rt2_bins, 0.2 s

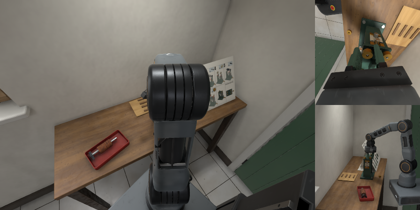R 326 -257 966, -1 0 -100, 100 9 -1, 33. Base. Head -45 46. Camera -3 109 1443, 49 -49 -72, -71 -70 0

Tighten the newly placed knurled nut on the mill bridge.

0 128 128 128 128 128 147 255 128 128 128 128 128
